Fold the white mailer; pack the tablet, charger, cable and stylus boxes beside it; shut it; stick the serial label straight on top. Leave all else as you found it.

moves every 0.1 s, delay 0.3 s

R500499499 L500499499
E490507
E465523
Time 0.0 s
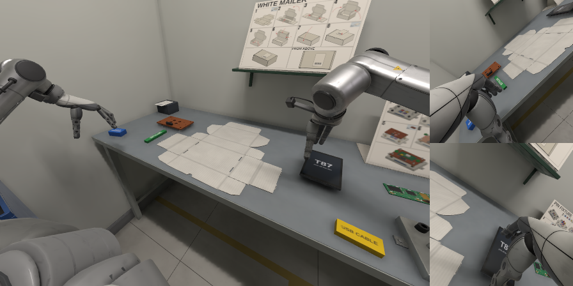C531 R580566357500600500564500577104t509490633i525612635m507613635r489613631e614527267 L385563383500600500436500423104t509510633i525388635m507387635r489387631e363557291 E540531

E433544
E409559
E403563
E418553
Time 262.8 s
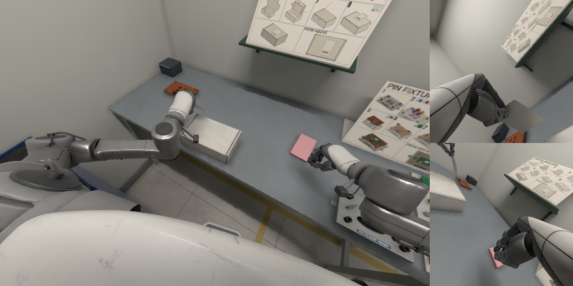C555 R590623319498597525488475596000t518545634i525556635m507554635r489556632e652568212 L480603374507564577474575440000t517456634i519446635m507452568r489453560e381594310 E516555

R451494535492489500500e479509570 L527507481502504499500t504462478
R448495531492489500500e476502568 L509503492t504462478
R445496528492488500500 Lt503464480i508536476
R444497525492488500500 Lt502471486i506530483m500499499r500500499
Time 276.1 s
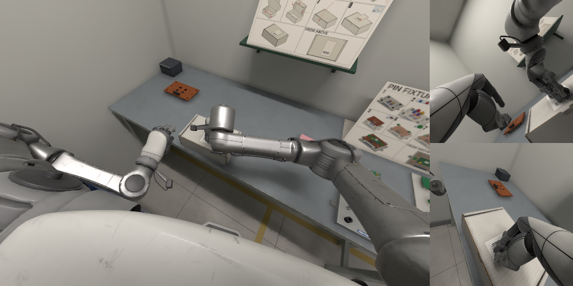C555 R495634352488598487492512599000t517543634i525553635m506551633r489554630e586594303 L459614343510560579475579444008t516467634i517432636m507453580r489457571e367576304 E516555

R513502519
R513502519e504493503
R513502518501501500500
R509502512
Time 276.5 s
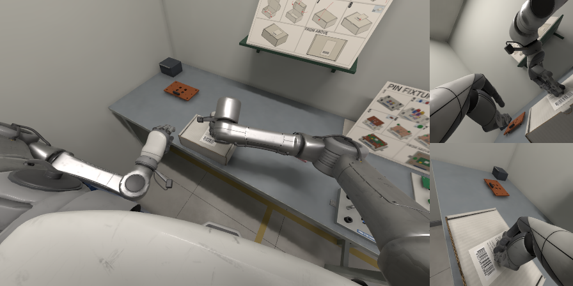C555 R500634362489598487492513599000t517542634i525553634m506551633r489553630e589590304 L459614343510560579475579444008t516467634i517432636m507453580r489457571e367575304 E516555

hold
hold
hold
R505482496t500499500i501505502m500507503r500506502 L501496499t499503500i499497500
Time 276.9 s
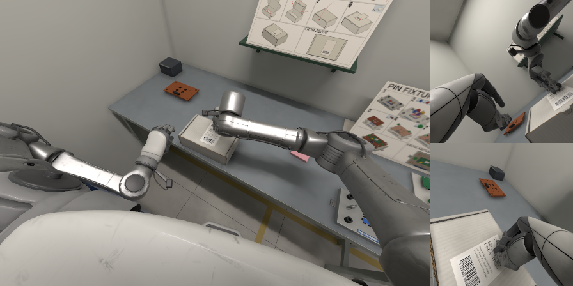C555 R503633367489599487492512599000t517542634i525553634m506551633r489553630e589588305 L459614343509560579475579444008t516467634i517432636m507453580r489457571e367575304 E516555

R509463491502501500500t497482502i503521504m501523505r500518504 L501492499t499507500i499493500
R518462479505503499500t494464501i501538502m500540502r500537502 L501490499t499509500i500490500
R527472466508504499500t494462499i499538499m500539499r500537499e531497487 L501491498t498510500i500489500
R532480460509504499500t496476498i498525497e535500482 L501494498t498511500i500489500
R533483459508504499500i498511498r500512498 Lt498511500i500489500
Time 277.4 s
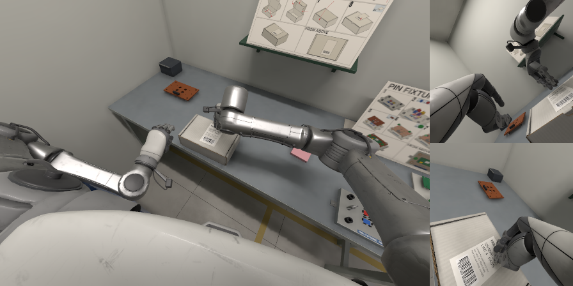C556 R505626365489599489493511599007t517538634i527561637m507561636r489561633e592585305 L459613343510560579475579444012t515470634i516430636m507453580r489457571e367575303 E516555

R532484459508505499500 Lt498511500i500490500
R532484460508505498500 Lt498511500i500490500
R532485460508505498500t500501500i500499500 Lt498511500i500490500
R531486462508505498500i500499500e526502478 Li500492500
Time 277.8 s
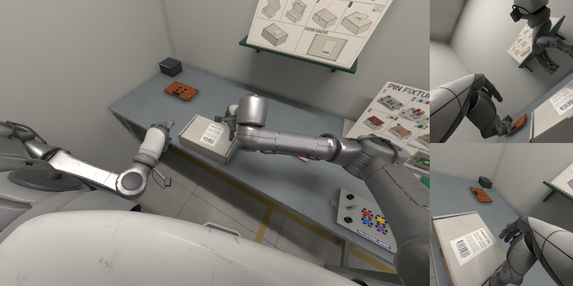C555 R517616351489599503500497600081t511502634i526599636m507599636r489598632e606586298 L459610343510560579475579444033t513483634i516415636m507453580r489457571e366573304 E516555

R520491476e516498487 Lt499504499
R507496491e505498497
Re501499501
R500500500500500500500
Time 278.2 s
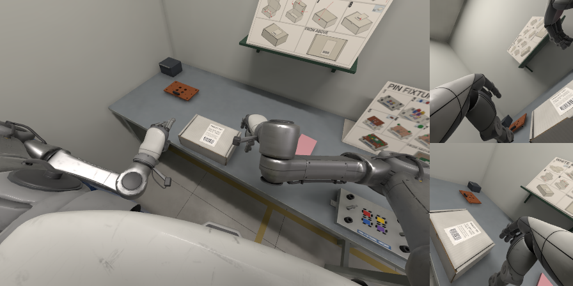C555 R531610334492598517507483598082t511502634i525600636m507600635r489601632e618588287 L459611343510560579475579444053t511496634i516402636m507453580r489457571e366573304 E516555

hold
hold
hold
hold
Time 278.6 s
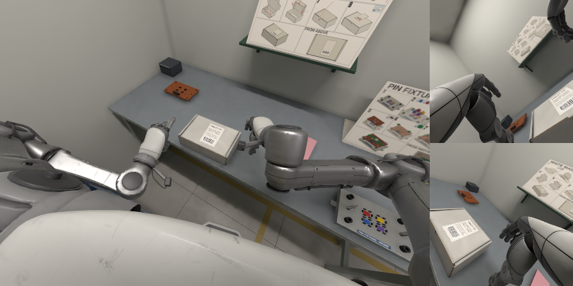C555 R532609333492598518508483598081t511502634i525600636m507600635r489601632e619588286 L459611343510560579475579444055t511498634i516401636m507453580r489457571e366573304 E516555

R501499498 L500499498
hold
hold
hold
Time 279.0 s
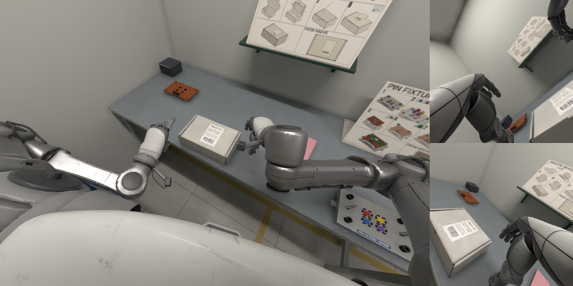C555 R532609333492598518508483598081t511502634i525600636m507600635r489601632e619588286 L459611343510560579475579444055t511498634i516401636m507453580r489457571e366573304 E516555

R501500499
hold
hold
hold
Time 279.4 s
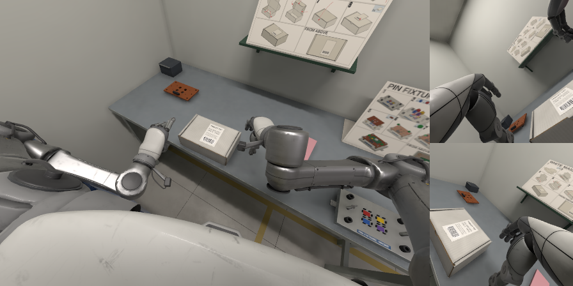C555 R533609332492598518508483598081t511502634i525600636m507600635r489601632e619588286 L459611343509560579475579444055t511498634i516401636m507453580r489457571e366573304 E516555

hold
hold
hold
hold
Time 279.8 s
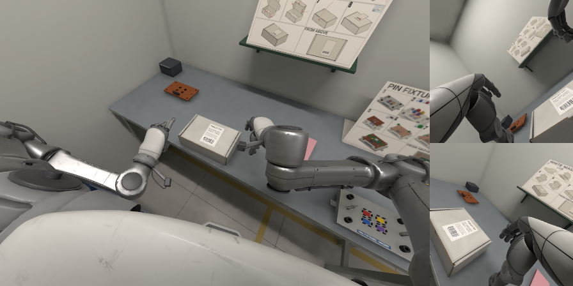C555 R533609332492598518508483598081t511502634i525600636m507600635r489601632e619588286 L459611343509560579475579444055t511498634i516401636m507453580r489457571e366573304 E516555

done
